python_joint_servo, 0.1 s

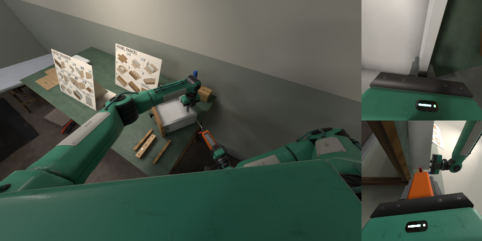R joints 46 53 -121 121 -74 -80 21, 411 -187 55, 94 33 -1, -5 18 98, 42. L joints 69 -6 -86 53 69 -85 79, 636 -116 41, -3 4 -100, 32 -95 -4, 15. Torso joints 671. Base. Head -6 55. Camera 127 -10 670, 56 -5 -83, -10 -100 0
right.servo_j([0.796, 0.927, -2.118, 2.106, -1.290, -1.392, 0.359])
right.gripper.move(0.042)
left.servo_j([1.197, -0.109, -1.498, 0.928, 1.208, -1.479, 1.376])
left.gripper.move(0.015)
torso.move(0.671)
base.move(0.000, 0.000, 0.000)
head.move(-0.098, 0.968)

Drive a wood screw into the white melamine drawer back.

right.servo_j([0.809, 0.919, -2.103, 2.098, -1.267, -1.374, 0.370])
right.gripper.move(0.032)
left.servo_j([1.194, -0.104, -1.501, 0.950, 1.207, -1.475, 1.381])
left.gripper.move(0.000)
